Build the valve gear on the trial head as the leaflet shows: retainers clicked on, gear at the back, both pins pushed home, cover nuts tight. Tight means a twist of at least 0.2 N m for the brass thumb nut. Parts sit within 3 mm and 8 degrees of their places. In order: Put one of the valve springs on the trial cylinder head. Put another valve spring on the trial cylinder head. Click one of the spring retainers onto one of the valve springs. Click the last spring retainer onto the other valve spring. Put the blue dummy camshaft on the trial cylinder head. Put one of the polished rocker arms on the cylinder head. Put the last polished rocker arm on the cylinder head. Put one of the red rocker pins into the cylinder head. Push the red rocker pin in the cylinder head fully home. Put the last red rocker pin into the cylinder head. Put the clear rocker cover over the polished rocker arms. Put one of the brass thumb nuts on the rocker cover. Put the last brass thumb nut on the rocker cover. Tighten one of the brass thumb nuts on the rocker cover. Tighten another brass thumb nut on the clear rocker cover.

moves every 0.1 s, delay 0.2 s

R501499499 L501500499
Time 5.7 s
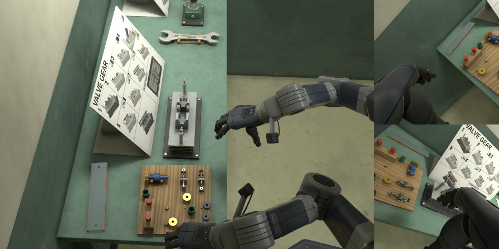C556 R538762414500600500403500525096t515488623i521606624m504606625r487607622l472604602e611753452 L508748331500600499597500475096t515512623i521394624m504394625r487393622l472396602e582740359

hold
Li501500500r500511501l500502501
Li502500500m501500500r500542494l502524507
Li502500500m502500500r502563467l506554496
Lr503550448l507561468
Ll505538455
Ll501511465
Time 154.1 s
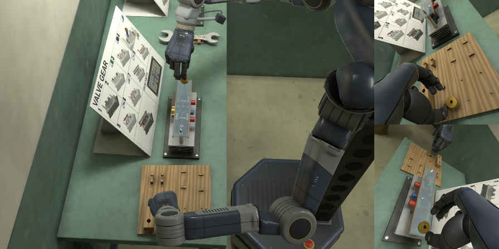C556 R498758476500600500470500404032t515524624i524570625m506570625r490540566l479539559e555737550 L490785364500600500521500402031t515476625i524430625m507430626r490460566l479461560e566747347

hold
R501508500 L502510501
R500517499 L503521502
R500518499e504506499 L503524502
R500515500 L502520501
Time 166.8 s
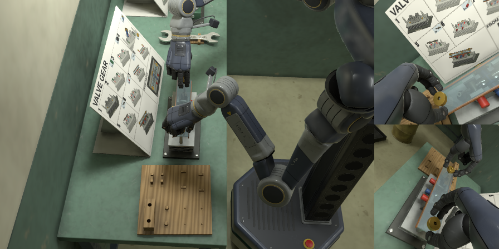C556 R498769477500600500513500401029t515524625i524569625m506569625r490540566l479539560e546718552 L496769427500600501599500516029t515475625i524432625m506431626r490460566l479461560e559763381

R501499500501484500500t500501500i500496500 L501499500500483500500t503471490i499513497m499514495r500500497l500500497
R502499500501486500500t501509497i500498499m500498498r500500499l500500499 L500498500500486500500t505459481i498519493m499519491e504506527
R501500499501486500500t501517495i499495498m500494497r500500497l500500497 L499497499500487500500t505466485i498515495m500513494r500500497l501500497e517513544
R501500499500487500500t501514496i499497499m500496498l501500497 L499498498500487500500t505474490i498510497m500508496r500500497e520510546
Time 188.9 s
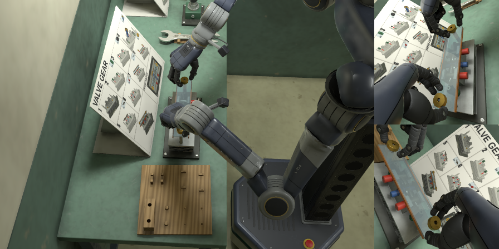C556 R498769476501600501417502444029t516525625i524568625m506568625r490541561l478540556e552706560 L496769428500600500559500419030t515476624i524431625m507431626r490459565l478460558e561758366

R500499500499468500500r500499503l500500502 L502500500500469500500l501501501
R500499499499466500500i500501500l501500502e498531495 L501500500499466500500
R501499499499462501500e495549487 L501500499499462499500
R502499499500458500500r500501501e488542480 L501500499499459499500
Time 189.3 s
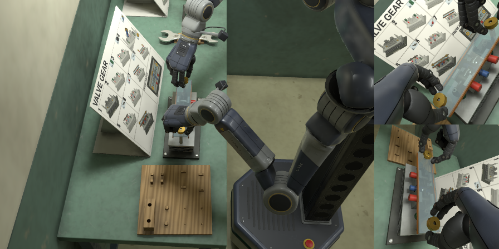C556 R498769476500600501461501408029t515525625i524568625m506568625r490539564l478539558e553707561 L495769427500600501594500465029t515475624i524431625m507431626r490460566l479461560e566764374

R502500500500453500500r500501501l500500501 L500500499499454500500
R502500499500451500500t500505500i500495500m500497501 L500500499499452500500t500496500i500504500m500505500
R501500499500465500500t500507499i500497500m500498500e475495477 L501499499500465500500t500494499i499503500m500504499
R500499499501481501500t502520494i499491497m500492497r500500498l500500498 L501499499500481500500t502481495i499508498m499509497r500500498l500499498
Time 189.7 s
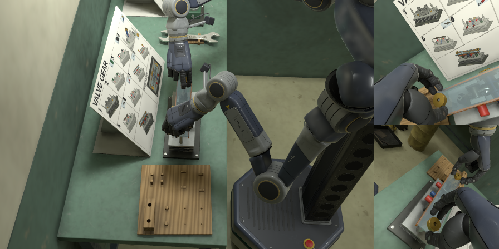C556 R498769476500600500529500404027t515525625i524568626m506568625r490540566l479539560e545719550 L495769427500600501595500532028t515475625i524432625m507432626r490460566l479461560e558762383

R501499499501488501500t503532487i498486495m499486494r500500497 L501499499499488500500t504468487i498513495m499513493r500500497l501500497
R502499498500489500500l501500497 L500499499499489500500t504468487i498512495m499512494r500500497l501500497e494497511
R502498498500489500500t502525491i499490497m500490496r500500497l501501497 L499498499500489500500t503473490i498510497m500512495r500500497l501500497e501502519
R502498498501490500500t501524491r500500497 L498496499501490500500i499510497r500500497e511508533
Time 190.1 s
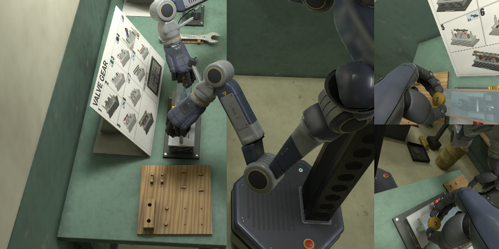C556 R498769477500600499551499414018t516531624i523563624m506564624r490540563l479539557e540717546 L496769428500600500584500554019t515470624i523438624m506436624r490460563l479461557e555762387

R502499498501490500500t501522492i499492498m500492497l500500498 L500498498500490500500t503475491i499509498m500511496r500500497l500500498e518510540
R502499498501489501500t501519493i498494498m500493497r499500497l500500498 L500499498499490500500t503478492i499507498m499509496r500500497l500500498e515506536
R502499498501489501500t500516495i499496499m500495498l500500498 L500499498499489500500t503482495i499504499m499507498l500500498e509502529
R502499498501490500500t500513496i499497499m500496498r500501497l500501498 L501500497499490500500t502488497i500502500m500504499r500499497l500499498e507500525
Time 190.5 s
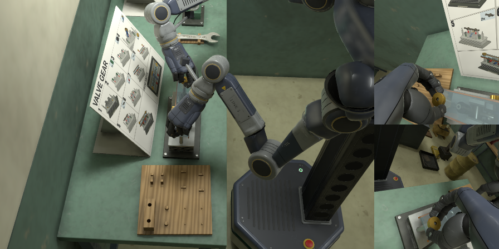C556 R498769477500600500562500422018t516530624i524563624m506564624r491540560l479540555e538716543 L496769428500600501576500565019t514471624i524438624m506436624r490460560l479461554e560765399

R502499498500496500500t500512496l500501498 L501500497500496499500t502490498i500501500l500499498
R502499498500504500500m500496498r500501498 L501500498500505499500t502491498m500503499
R502499498501523501500t500514496i499496499m500495498r500501499l500501499 L500500498500524500500t501492498i499501500r499499499l500499499
R501499498501543501500t501519493i499494498m500493497l500501499e527506532 L500500499500543500500t501492498
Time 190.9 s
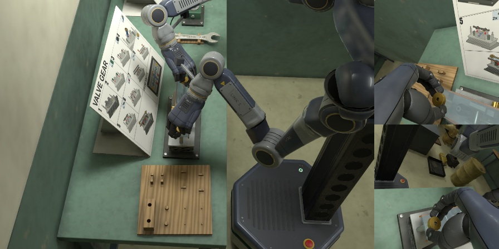C556 R498769477500600499570499428020t516530624i523564625m506565624r490541557l478541552e536715540 L496769427500600500570499572021t514472624i524437625m506436625r491459557l479460552e563766409

R501499498501552500500t502523492i499492498m500491497r499501499 L501500499500551500500t499492498i500500499m500501499r499498499l500499500
R501499498500552500500i499492497r499501499e533503531 L500500499501553501500t499490497i500501499m500502499
R500499498500548501500t503524491i499490497m499489496 L500500499501550501500t499489497i500503499m500503499
R500499498500545501500t503523492r500501500 L500499499501545501500t499484496i499505499m500506498
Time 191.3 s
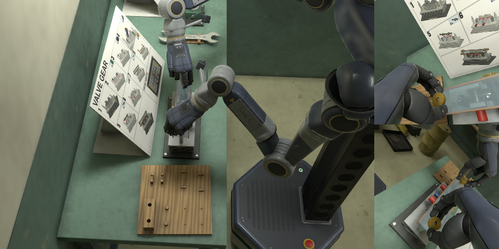C556 R498769477500600501504501400019t514530623i523563624m507565624r490542556l478542551e549718555 L496769428501600500600499507021t516472624i523436625m506436624r490458556l478459551e572769400

R499499498499541501500t503522493i499491498 L499499499501542501500t499478493i499509498m500509497
R499499499499538500500t503520494i498492498m500491497 L499499500501540501500
R500499499500537500500t502519494i498494498m500493497 L499499500501538501500t499480494i499508498
R500500499500538500500t502516495i499495498m500494498 L499499500501538500500t498483495i499506498m500506498
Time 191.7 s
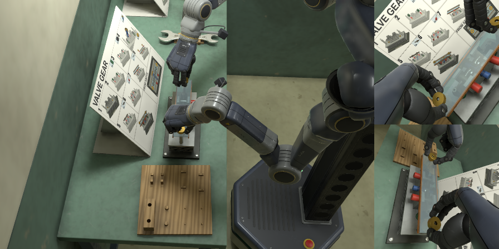C556 R498769476500600500443500418018t515530624i524563625m506564624r490543556l478542551e556715562 L496769427500600500584499446019t516471624i524438625m506437624r490458556l478458551e571769397

R499500500500539500500t502513496i499496499m500495498 L500499500501540500500t498485496i499504499m500505498
R499499501500541500500t502512497 L500499500501542501500t497489497i500502499m501503499r500499499l500500499
R499499501500546500500t501513496i499495499 L500499501501546501500t497491498i500501500m501502500
R499500501501551500500e470520466 L500499501501551501500t497493498
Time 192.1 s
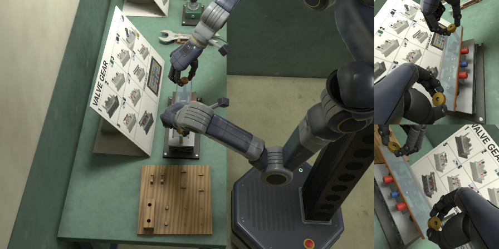C556 R498769476500600500410500456019t516530624i523564625m506565624r490543556l478542551e555717560 L496769427501600500547499412019t516471624i523437625m506437625r490458556l478458551e564767394

R499500502501553500500 L500499501501554500500i499501500m500502499r500500501l501500501e461474482
R499500502501553500500 L501499502501554500500t498494498i499501499m500501499r500501502e459466470
R500500502501552499500e472513452 L501499501501552500500t498494499i500499500r500501503l501501502e460457465
R501500503501549499500t501512497i500497499m500496499e473497458 L501499501501549500500i500500499e462450469
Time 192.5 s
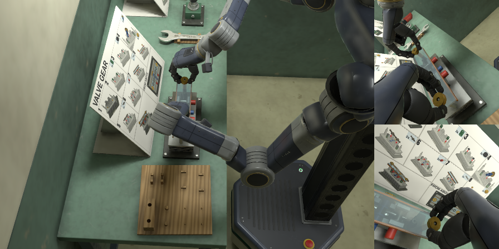C556 R497769476499600499408500540019t515529624i523563625m506564624r490543556l478542551e542728542 L496769428500600499462499407021t515473624i523437625m507437625r490457557l478458551e545754385

R502500503501535499500t501505499i500499500m500498500e478484474 L501499500501534500500t499497500i500501500r500499500e473461482
R502499503501517499500t501500500i500501500m500501500e488486488 L502499500501516499500t500501500i500501500r500499498l500499499
Rt501498500i500502500m500502500 Lt500503500i500499500m500499500
Rt500498500i500503500m500503500 L502499500501501500500t500504500i500498500m500497500r500500499
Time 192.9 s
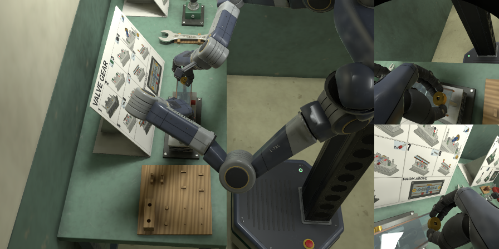C556 R497769476499600499440500580021t515528624i524563625m506565625r490543556l478542551e534725530 L496769427500600500422500438022t515473625i524436625m507436625r490457558l478459552e535739377

Rm500501500 L501499500i500497500
L501499500500500500500m500497500
Lt500500499i500498500r500502504l501502503
R501500500500484500500e499481514 L500499500500484500500m500498500r500501504l500501502e504499483
R501500500500462500500t500500499e507470534 L500499500500461500500t500499500r500502506l500502505e517506466
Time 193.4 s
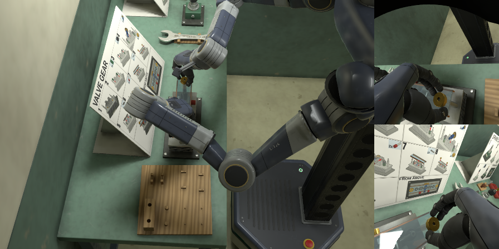C556 R498769477500600500441500581026t515525624i524566625m506567625r490543556l478542551e533724529 L496769427500600501421500438028t515476625i524433625m507433625r490457557l478458551e535739377

R502499500500449500500i500501500m500501500r500499501l500499501 L502499500500449500500i500499500r500501505l500501504
R503499500500446500500 L503499501500447500500r500501504l500500503e536528480
R502499500500446500500 L501499501500446500500l501500502
R501499500500446500500t500500501i500501500r500499504l500500503 L500499501500446500500m500500501r500500502
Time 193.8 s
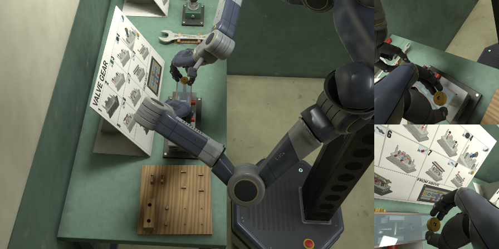C556 R497769476500600500406500534027t515525624i524567625m506567625r490542557l478541551e540714547 L496770427500600500469500405029t515476624i524431625m507431625r490460564l478461557e546747365

R501499500499450501500m500501501l501499503e530481531 L500500500501452500500r500500501l500500502e532527508
R501499500499457500500 L500500500501459500500l500500501
R501499499499462500500i500501500r500498503l501498503 L500499499500462500500l500500501
R500499499499465501500r500498503l501499503 L501500499499465500500
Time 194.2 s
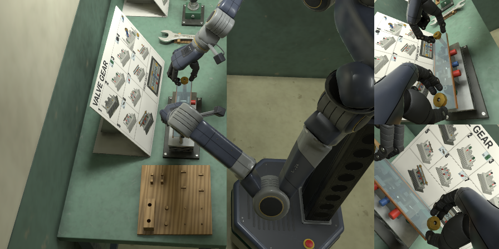C556 R498769476500600501409501459028t515525624i524568625m506568625r490541560l478540555e551705560 L496769428500600501544501410030t515476624i524431625m507431626r490460566l478461559e561758367

R500499500499467501500r500499503l501499503 L501500500500468499500
R500499500499468500500r500500502 L501500500500469499500
R500499499499467500500l500500502e498524496 L501500500499467500500
R501499499499463500500r500501501e497545490 L501500500499463500500
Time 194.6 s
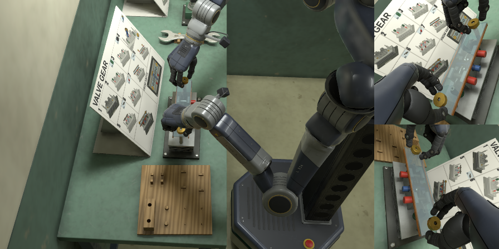C556 R498769476500600501442501418028t515525625i524569625m506568626r490539564l479539558e553703562 L495769427500600501583500445030t515476625i524431625m507431626r490460566l479461559e566763373

R502499499500459500500r500501501e490545482 L501500499499460500500
R502500500500454500500r500501501 L501500499499455499500
R502500499500450500500t500503500i500499501m500497500 L500500499499450499500t500497500i500501500m500503500
R501499499500461501500t500504500i500496501m500496500 L500499499499461500500t500495500i500504500m500505500
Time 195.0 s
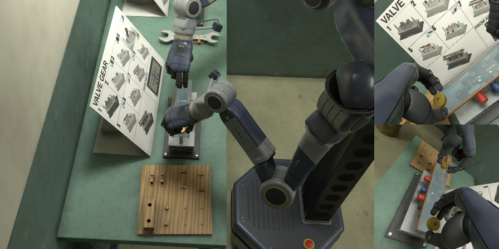C556 R498769476500600500497500400028t515525625i524569625m506568626r490540565l479539559e549718555 L496769427500600501600500500030t515476625i524431625m507431626r490460566l479461559e562764380

R501499499501479501500i500495500e484494485 L501499499499479501500t500498500e486493510
R501499499501488500500t500507498i500498499m500498499 L502499499500488500500t501497499i500499500m500501499
R501499499501489500500t499503500i500499500m500499500 L501499499500490500500t502488497i499502499m499504498r500500499l500500499
R501499499500490500500 L500500499499490499500t503481494i499506498m499508496r500500497l501500497e498500513
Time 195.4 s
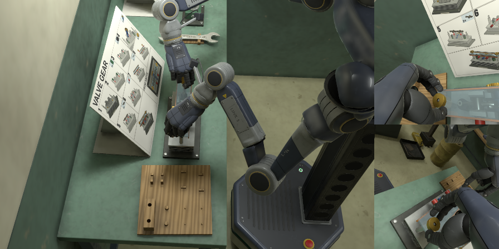C556 R498769476500600500544500410023t516527625i524565626m506565626r490540566l479539560e541717547 L495769427500600500588500548025t514475625i524435625m507436626r490460566l479461559e555761386

R501500499500490500500t499505499i500498500m500498500 L499498501500490500500t503473491i499511497m499512495e507506527
R500500499501490501500t499512496i499495498m500496498r500500498l500501498 L499498500501490500500t504468487i499512496m500514494r500500497l501499497e518512539
R500500499501490501500m500496498r500500497l501500497 L500500499500490500500t505470488i499510497r500500497l501500498e518510538
R501500499501490500500t498508498i500499500m500497499r500500497l501500497 L500500498499490500500t505472490i499508498l500500498e512504530
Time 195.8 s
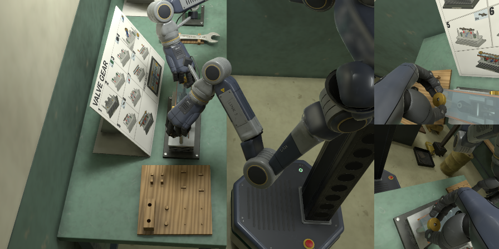C556 R498769476500600499558499419022t517527625i524563626m506564626r490540566l479539560e538716543 L496769428500600501579499561019t513471624i523438624m506437624r490460563l479461557e559764397

R501499498501490500500t498509498i500499500m500497499r500500497l501501497 L500500498499490500500t505476492i498507498m499511496r500500497l500500498e509501526
R501499498500492500500t499513497i500497499m500495498r500500497l501500497 L500500498500493500500t505480494i499505499m499509497l500500498e508500521
R501499498500498500500t498512497r500500497l500500498 L500500498500499500500t505484496i499502499m499507498r500499497l500499498
R501499498501511501500t498510497i500498499m500496498r500500497l500500498 L500501498500511500500t504489498i500501500m500505499l500499498
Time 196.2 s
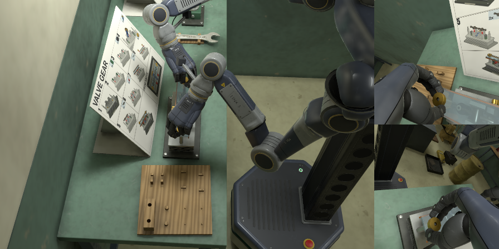C556 R498769477500600500570500428020t517528624i524563625m506564625r490540562l479540556e536715540 L496769427500600500569500572019t513471624i523438624m507437625r490460560l479460554e563765408

R501500498501532501500t498508498i499499500m500497499l500500498e519505524 L500501499500532500500t503491498i500499500m500503499r500499498
R500500498500547500500r500501498l500501498 L500501499500548500500t502492498l500499499
R500499498500552500500t499510498m500496499e534506534 L500501500501553500500t500493498i500499500m500502499r499499499
R499499499500551500500t500509498r500501498l500501499 L500501500501552501500t499491498i499501500m500503499r499498499
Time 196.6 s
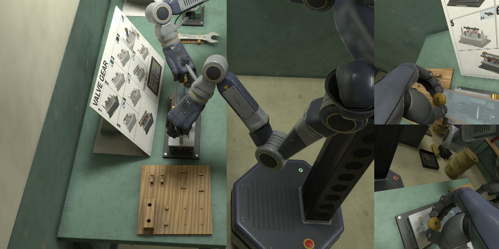C556 R498769476500600501544501410020t516528624i524562625m506564625r490540558l479540553e543717549 L496769427501600500588499547021t516472624i523436625m506437625r490459557l479459552e569768403

R499499499499547500500r499501499l500501499e526495524 L500500500501548501500t499488497i499504499m500505498
R499500499499543501500t500507498m500496498 L500500500501544501500t500483495i499506498m500507497
R499500500500540501500t500506499i500499500m500497499r499501500e513493511 L500500500501540501500
R499500500500538500500t500505499l500500501 L500500500501538501500m500507498
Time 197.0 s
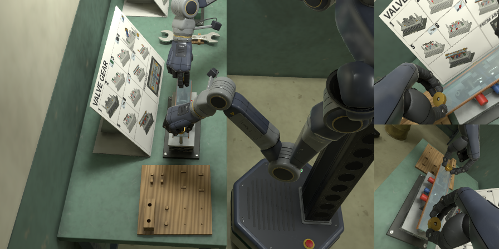C556 R498769476500600500471501404020t516529624i523563625m506565625r490541557l478541551e555716560 L496769427501600500597499474020t515472624i523436625m506437625r490457556l478458551e572770398

R499500500500537500500t500506499r500501501 L500500500501537501500t500483495
R500500501500538500500t500505499r500500501 L500500501500538500500
R500500501500540500500i500500499m500497499r500500501l501500501 L500500501500540500500
R499500501500543500500t500502499m500498499r500499502l501499502 L500500501501542500500t500484495
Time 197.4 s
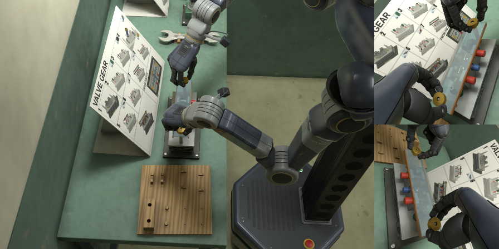C556 R498769476500600500423500436021t516529625i523563625m506565625r490542557l478541552e556716561 L496769427500600500566500425019t515471624i523437624m506437625r490457556l478458551e566767395

R499500502500548500500r500499502l501499502 L501500501501547500500
R499500502500551500500t500505499i500498500m500496499r500499502e469518463 L501499502501552501500t499485496m500506498e463477486
R500500501500553500500t501511497i499495499m499494498 L501499502501553500500i500504499e461471475
R501499500501552500500t503518495i499492498m499493497r500501499l500501499 L501499501500552500500m500505498e460463468
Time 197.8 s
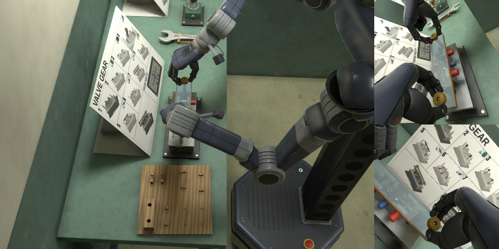C556 R498769476500600500401500489022t516528624i524564625m506565625r490541559l479540554e550723554 L496769427500600500514500401020t516471624i523437624m506437625r490457556l478458551e556763393

R501500501501550500500r500501498l500501498e473509453 L502499501500550500500i500503500m499504499e461455468
R501500501501544500500t502512497i499495499m500496499r500500498l500500499e474491463 L502500501500544500500t499490497i499502499m500503499e465453475
R501499501501527500500t501503499i500499500m500499500r500499501l500499501e481482480 L501500500501527500500t500497500i500501500m500501500e478468487
R501499502500511500500t500498500i500501500m500501500 L501500500500510499500t500502500i500500499m501500500
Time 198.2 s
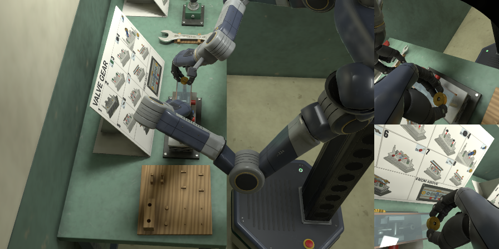C556 R498769476499600500428500569019t515529624i524563625m506562624r490542559l478541553e535727531 L496769427500600500433500426020t515472624i524437625m506437625r490457556l478458551e536742377

Rt500497500i500503500m500503500 L502499501t500503500i500499500m500499500
Rt500498500i500504500m500504500 L502500501500501500500t500504500i500498500m500498500
Rt500499500 Lm500498499
Li499500500
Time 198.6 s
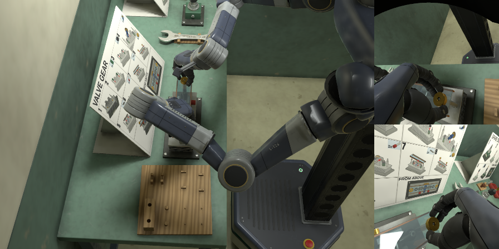C556 R498769477499600500441500581025t514525624i524565625m506565625r490541560l478540554e534725529 L496769428500600500421500438024t516475625i524436624m507436625r490457556l478458551e534739377

R501500499500495500500e498489504 L501499499500494500500t499500500i500499500m500497500r500501502l500501502e501498494
R500499499500475500500e501474522 L501499500499474500500r501503504l501503503e510501476
R501499500500455500500m500501500r500500502l501500502e512472539 L501500500499455500500t499499500i500498501r500502506l501502505e522512468
R503500500500448499500i500501500l501499502 L502499500500448500500i500498501r500501504
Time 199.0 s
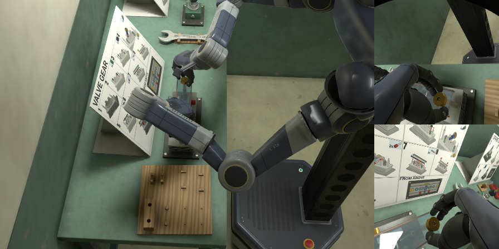C556 R497769476499600500434500575028t514525624i524567625m506567625r490541560l478540554e533720534 L496769427500600500427500432028t515476625i523434624m507433625r490458558l478459552e536739372

R502499500500446500500r500500502l501499502 L502499501501447500500m500499500l500501503
R501499500500445500500m501501500r500500502l500500502 L500499501500447500500i500499500r500500502l500500502
R501499500500447500500r500500502l500500502e533483536 L500499500500448500500r500500502
R501499499499454500500r500500502 L500499500500454500500r500500502l501500502
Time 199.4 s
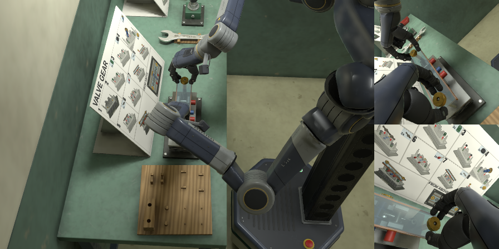C556 R497769476500600501401500517029t515524624i524568625m506568625r490541562l479539556e542714549 L496770427500600500487500401029t515476625i524432625m507432625r490460562l479461557e548749365

R501499499499460500500m500501501r500500502l500500502e516476517 L500499500500460500500r500500502
R501499499499463500500 L501500500500464500500l500500501
R500498500499466501500 L501500499500466500500
R500498500498467501500 L501500499500468500500
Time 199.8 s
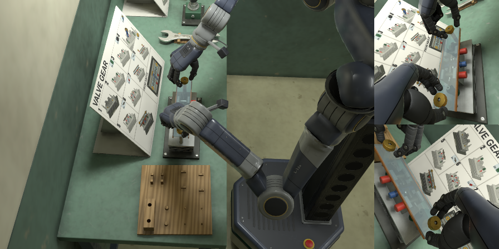C556 R498770476501600502415502448029t515524624i524568625m507569625r490541565l479539558e552705560 L496769428500600500555500417029t515476625i523431625m507431625r490460565l479462559e561759367

R500499500499468500500 L501500500500468500500
R500499499500465500500e498535494 L501500500499465500500
R501499498499461500500e494549486 L501500499499462499500
R502500499499457500500e486537479 L501500499499458499500
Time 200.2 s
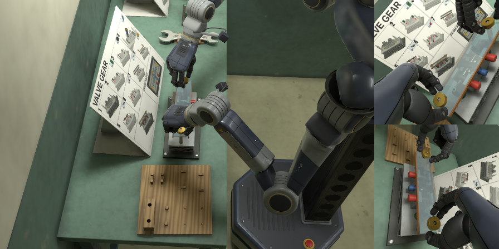C556 R498769476500600501451501413029t515524624i524568625m506569626r490541565l478539559e553703562 L495769427500600501589501455029t515476625i523431625m507431625r490460566l478461559e566763373

R502500500500452501500 L500500499499453500500
R501499499500453501500t500505500i500496500m500495500 L500500499499454500500t500495500i500505500m500505500
R501499499500468500500t501508498i499497499m500495498 L501500499500468500500
R501499499501483500500t502522493i498490497m499489495r500500498l501500498 L501499500500483500500t501493498i500502499m499502499
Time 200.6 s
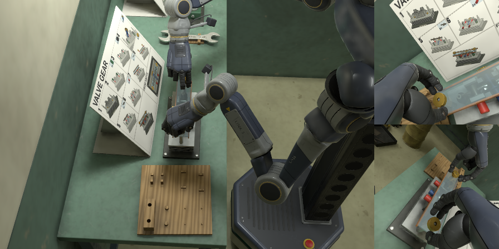C556 R498769476500600500524500403029t515525624i524568625m506569626r490541565l478539559e544718550 L495769427500600501596500527029t515475625i523432625m507431625r490460566l478461559e558762383

R502499499501489501500t504535486i498484495m499485493r500500497e490494491 L501499499499489500500t503480494i499506498m499505497r500500498l501499498
R502499498501490500500t504539481i498483494m499483492l501500497 L500499499499490500500t504473490i499509497m499509496r500500497
R501499498501490500500t503537482r500500497 L499498500500490500500t504476491l501499497e499502518
R501499498500489500500t503536483i498486495m500483493r500500497l501500498 L498497500501490500500t504474490i499510497m500510496r500500497e512510535
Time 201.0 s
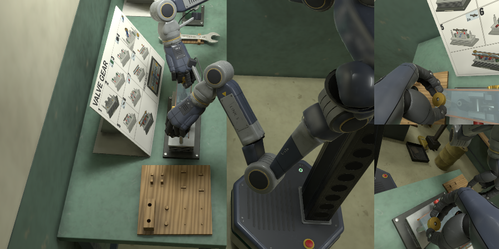C556 R498769477500600500548500412018t516530623i523563624m506564624r490541564l479539558e541717546 L496769427500600500586500551021t514472624i523436624m506435624r490460565l479461559e556761386

R501499498500489501500t501531487i498488496m500486495l501500498 L499498498500489500500t505475491i498508497m500509496r500500497l500500498e518511541
R502499498501489501500t500526490i498491497m500489496r500500497l500500498 L500499498499489500500t505477492i499507498m500508497l500500498e515506535
R502499498501490500500t499520493i498494498m500492497l500500498 L499499498500490500500t504480493i499505498m500506497r500500497l500500498e511502529
R501499497501491500500t498512496i499498499m500495498r500501497l500500498 L499499498500492500500t503483495i499505499m500505498l500499498e508500524
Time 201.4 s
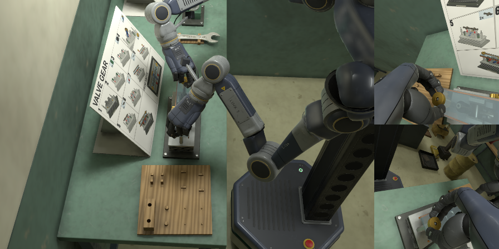C556 R498769477500600499563500423017t517530624i524562624m506564624r490541560l479539555e537716542 L496769428500600501575500566019t514470624i523437624m506436624r490460561l479460555e561765402

R502499497501497501500t498509498i500499500m500497499l500501498 L500500498500497500500t503484495i499504499r500499497l500499498
R502500498501508501500t498507498i500500501m500498499 L500499498500508500500t503485496m500504499l500499498
R501500498500527500500t498510497i500499500m500497499r499501499l500501499e516506520 L499500498500528500500r500499498l500499498
R500500498501545500500t499513497i499498500m500495499l500501499 L499500498500545500500i499504499r500499499
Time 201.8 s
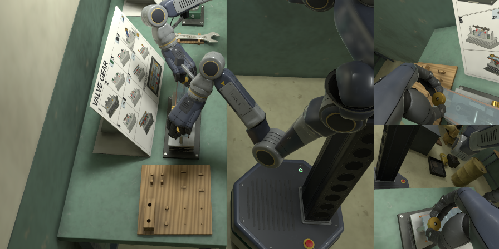C556 R498769477500600500570500429020t516529624i523563624m506564624r490541557l479540553e536715540 L496769428500600500569500573019t514470624i523437625m506436624r490459558l478459553e564765408

R500500498501552501500i499497499r500501499e534506535 L500499499501552500500t501485495m500503499
R500499498500552501500t501516495i499495498m500492497r500501499l500501499 L499500499501553501500r499499499
R499500499499548500500t501515495m500493497e528497525 L499500500501549501500t499487496m500503499r499499499
R499500499499544500500t501514496m500492497 L499499500501545501500t499485495
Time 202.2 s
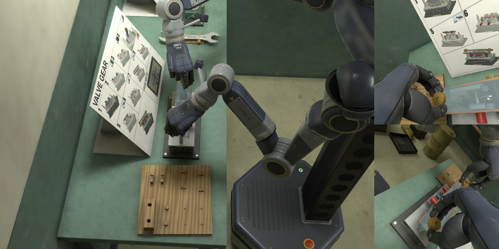C556 R498769476500600501509501400020t514529624i523563625m506565625r490542556l478541551e550718555 L496769427501600500599499514019t516470624i523436625m506436624r490458557l478458551e573770400

R499499499500540500500 L499499500501542501500t499482494i499507498m500505498
R499500500500538500500t502518495i499493498m499491497e508495507 L499499500501539501500t500481494
R499500500500537500500 L499499500501538501500t500479493i499509497m500508497r500499500
R500500500500538500500 L499499501501539501500
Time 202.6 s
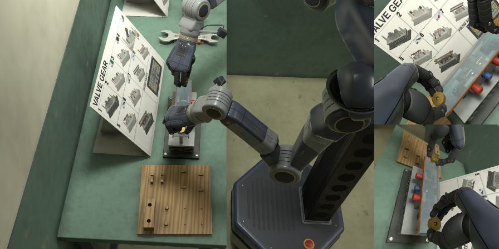C556 R498769476500600501447501415020t514529624i523563624m507565625r490543556l478542551e556714562 L496770427501600500587499450019t515470624i523436625m506436624r490458556l478458551e571769396

R500500501500539500500t501517495i499494499 L499499501501540501500
R499500501500542500500t501515496 L500499501501542501500i499508498m500507498
R499500501501547500500t501514496m500492497 L500499501501547501500t499480494m500506498
R499500502501551500500t500513496i499495498m500493498e470519465 L500498502501552500500e462478489
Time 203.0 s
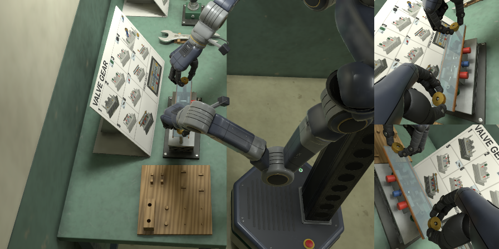C556 R498769476501600500409500459019t515530624i524563625m506565625r490543556l478542551e553720558 L496770427500600500544499410019t515471624i523437624m506437624r490457556l478458551e561765393

R500500502500553501500t500511497m500494498 L500498502501554500500t499482495i499506498m500505498e460471478
R500500503501553501500t500510498i499497499m500495499 L501498502501554501500t499483495i499505498e460465470
R501500503501550500500t500510498e473511454 L501498502502552501500t499485496i499504499m500503499e460457468
R502501503500546499500t500509498i500498500m500496499e474494462 L501499502502547500500t499489497i500503499m500502499e463451473
